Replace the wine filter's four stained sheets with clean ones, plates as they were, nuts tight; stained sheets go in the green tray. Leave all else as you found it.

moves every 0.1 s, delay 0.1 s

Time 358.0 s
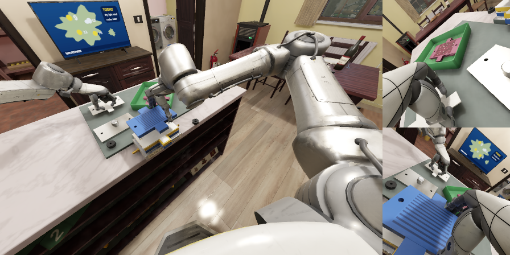C546 R470582350499600501432499573091t510498634i525605636m507605635r489606631e576531349 L390605389501600504425503434016t516472622i518427624m507453580r489457571e377534289 E481546

Rt498549495
Rt498549495 L502498499
Rt498549495
Rt498549495
Rt498549495
R501499499t498549495
Rt498549495
Rt498549495 L501490498
Rt498549495 L501478498
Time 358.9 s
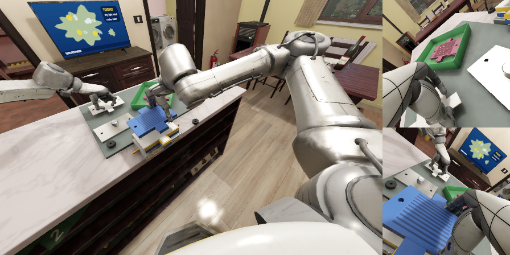C546 R471582350499600501432499573091t510498634i525605636m507605635r489606631e577531349 L390604389501600504425503434016t516472622i518427624m507453580r489457571e377534289 E481546

Rt498549495 L501470499
Rt498549495 L501469499
Rt498549495 L501478499
Rt498549495 L501490499
Rt498549495
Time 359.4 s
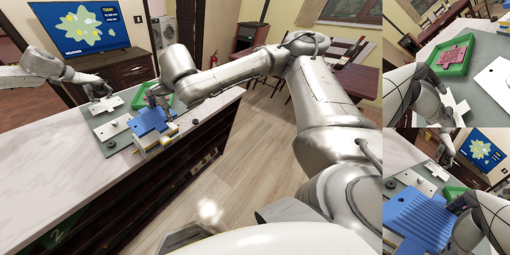C546 R470582350499600501432499573091t510498634i525605636m507605635r489606631e576531350 L390592389501600504425503434016t516472622i518427624m507453580r489457571e377527288 E481546

Rt498549495
Rt498549495 L501499498
Rt498549495 L502498499501500500500
Rt498549495i499473501 L507497503503500498500
Rt498549495 L514495509506500495500
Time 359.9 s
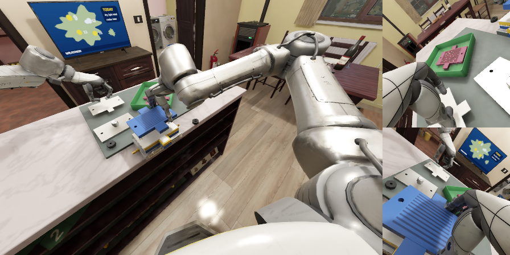C546 R471582350499600501432499573091t510498634i525605636m507605635r489606631e577531349 L391592390501600505425504434016t516472622i518427624m507453580r489457571e377527288 E481546

Rt498549495 L522492516510499491500e501510504
Rt498549495 L527489522514498487500e500513503
Rt498549495 L530485527517496485500e499517504
Rt498549496 L530480530518493482500e498521503
Rt498549496 L526477531518489480500e497524503
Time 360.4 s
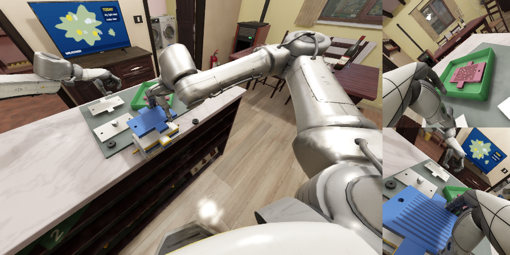C546 R471582350499600501432499573091t510498634i526605636m507605635r489606631e577531349 L404586402520594527432533435016t516472622i518427624m507453580r489457571e377531289 E481546

Rt498549495 L519478530516485480500e496526501
Rt498549495 L512482527513482480500e495527499
R501498499t498549495 L505489522507479480500e494529497
Rt498549496 L501501514500479480500e493533496
Rt498549496 L503513504492481482500e494534495
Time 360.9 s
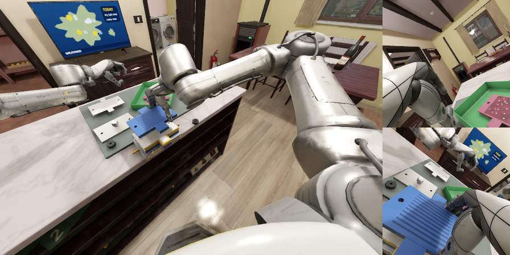C546 R471582350499600501432499574091t510498634i526605636m507605635r489606631e577530349 L412577417538575553470565430016t516472622i518427624m507453580r489457571e374542288 E481546

Rt497549495m500483500 L507523494486485485500e495532495
Rt497549495e500502500 L505528486482491493500e496527495
Rt497549496 L494526483482496505500e498518498
Rt498549495 L484521481483503517500e501506501
Rt498549495 L471515482486507523500e503500504
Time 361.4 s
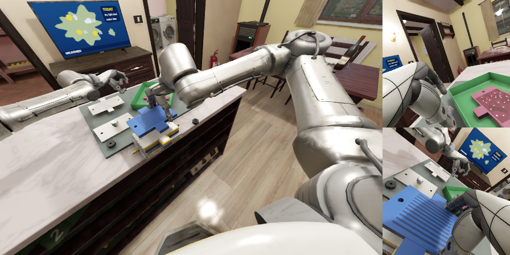C546 R471582350499600501432499573091t510497634i526605636m508605635r489606631e577530349 L411590413537584539491545411016t516472622i518427624m507453580r489457571e370556284 E481546

Rt498549495 L469509481487512524500e505496506
Rt498549495 L472505478488515521500e505496507
Rt498549496 L477502476490518518500e504495505
Rt498549496 L482499475491520515500e505495506
Rt498549496 L487496476492520511500e506494507
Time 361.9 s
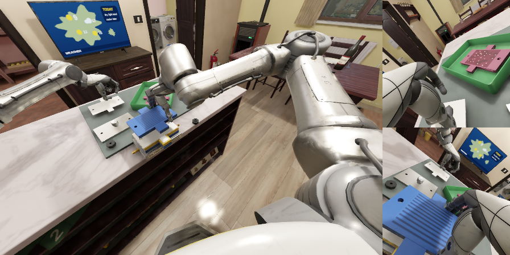C546 R471582350499600501432499573091t510497634i526605636m508605635r489606631e577530349 L395595401509598515456518412016t516472622i518427624m507453580r489457571e370554284 E481546

Rt498549496 L491496477493519508500e506496507
Rt498549496 L494495480495518506500e506496507
Rt498549496m499484500 L496495484497516504500e506497507
Rt498549496 L498495487498512502500e505498506
Rt498549496 L499497491498508502500e506500507
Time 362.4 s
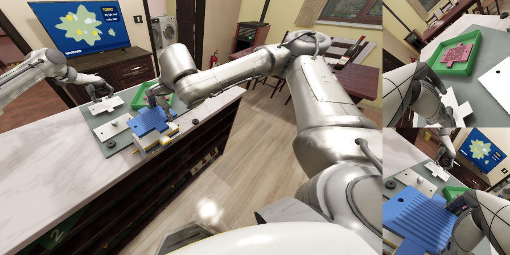C546 R471582350499600501432499573091t510497634i526604636m507605636r489606631e577530349 L391593391501600506429505430016t516472622i518427624m507453580r489457571e371552285 E481546

Rt498549496 L500497495499504501500
Rt498549496
Rt498549496
Rt498549496
Rt498549496
Rt498549496 L500502499
Rt498549496 L500510499
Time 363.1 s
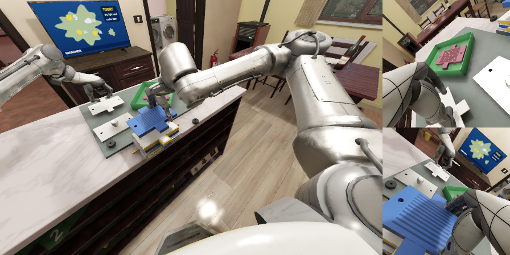C546 R471582350499600501432499573091t510497634i526604636m507605636r489606631e577530349 L390592389500600504425503434016t516472622i518427624m507453580r489457571e371551285 E481546

Rt498549496 L501517499
Rt498549496 L501521499
Rt498549496 L501519498
Rt498549496 L501515498
Rt498549496 L501510498
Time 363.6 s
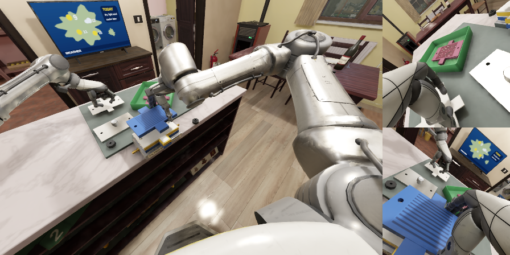C546 R471582350499600501432499573091t510497634i526604636m507605636r489606631e577530349 L390601389500600504425503434016t516472622i518427624m507453580r489457571e371556285 E481546

Rt498549496
Rt498549496 L501500499
Rt498549496
Rt498549496
R500501499t499549496 L501500499500499500500
R500505499499500502500t499549496 L502505499
